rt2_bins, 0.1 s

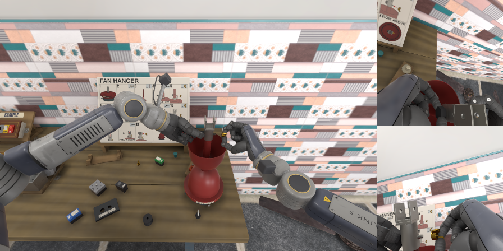R 543 -103 1035, 54 76 -36, 76 -25 60, 0, tips 18 39 105, 19 51 107, 6 45 63, -10 43 56, -22 42 51. L 526 -48 1041, -28 -88 -38, -81 1 58, 5, tips 17 -32 107, 18 -60 108, 6 -45 63, -10 -43 56, -22 -42 51. Base. Head 0 36. Camera 121 0 1380, 81 0 -59, 0 -100 0

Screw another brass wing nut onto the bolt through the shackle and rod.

0 128 128 128 128 128 128 255 128 128 128 128 128 128 128 128 128 128 128 128 128 128 128 128 128 128 128 128 128 255 128 128 128 128 128 128 128 128 128 128 128 128 128 128 128 128 128 128 128 128
